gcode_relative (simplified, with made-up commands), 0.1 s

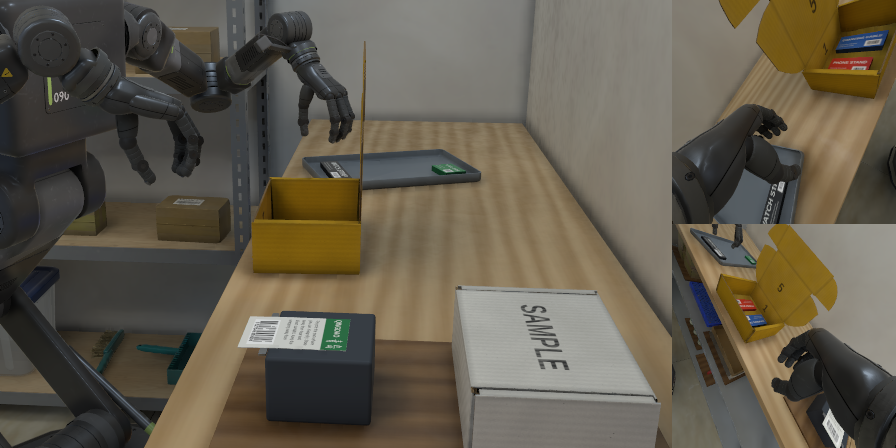R 414 -229 1023, 10 14 -99, 55 82 17, 25, tips 15 27 125, 21 67 125, 4 67 125, -13 67 121, -27 69 109. L 356 381 947, -4 -5 -100, -97 25 3, 59, tips 15 -10 125, 21 -84 126, 4 -84 125, -13 -85 121, -27 -83 111. Base. Camera 1046 -1101 1302, -38 87 -32, 91 40 1

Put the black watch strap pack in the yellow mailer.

T1 G91 G1 X0.0 Y0.0 Z0.0 A0.0 B0.0 C0.0 S25.4
T2 G91 G1 X-4.1 Y23.6 Z-2.4 A0.4 B0.0 C8.7 S59.9
